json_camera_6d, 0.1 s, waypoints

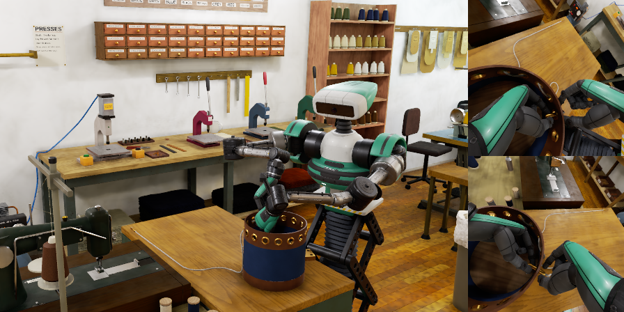R 138 216 1831, 34 94 -7, -94 35 5, 5, tips 15 32 124, 15 62 125, 7 43 70, -10 41 62, -21 40 56. L 140 231 1796, 43 26 87, 79 -57 -22, 0, tips 15 -37 124, 16 -55 125, 7 -45 62, -10 -43 56, -22 -41 51. Base. Camera 1708, 2 -97 -25
{"right": {"position": [0.138, 0.216, 1.831], "rotation": [-0.074, -0.043, -0.996, -0.936, 0.348, 0.054], "gripper": 0.005, "thumb": [0.015, 0.032, 0.124], "index": [0.015, 0.062, 0.125], "middle": [0.007, 0.043, 0.070], "ring": [-0.010, 0.041, 0.062], "little": [-0.021, 0.040, 0.056]}, "left": {"position": [0.140, 0.231, 1.796], "rotation": [-0.436, -0.779, 0.450, 0.791, -0.570, -0.221], "gripper": 0.000, "thumb": [0.015, -0.037, 0.124], "index": [0.016, -0.055, 0.125], "middle": [0.007, -0.045, 0.062], "ring": [-0.010, -0.043, 0.056], "little": [-0.022, -0.041, 0.051]}, "base": [0.000, 0.000, 0.000]}

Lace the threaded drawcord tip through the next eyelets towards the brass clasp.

{"right": {"position": [0.135, 0.205, 1.837], "rotation": [-0.066, -0.045, -0.997, -0.935, 0.352, 0.046], "gripper": 0.005, "thumb": [0.015, 0.033, 0.124], "index": [0.015, 0.062, 0.125], "middle": [0.006, 0.043, 0.073], "ring": [-0.010, 0.040, 0.065], "little": [-0.021, 0.040, 0.058]}, "left": {"position": [0.139, 0.234, 1.771], "rotation": [-0.436, -0.779, 0.450, 0.791, -0.570, -0.221], "gripper": 0.000, "thumb": [0.016, -0.047, 0.121], "index": [0.017, -0.047, 0.122], "middle": [0.007, -0.045, 0.062], "ring": [-0.010, -0.043, 0.055], "little": [-0.021, -0.041, 0.052]}, "base": [0.000, 0.000, 0.001]}
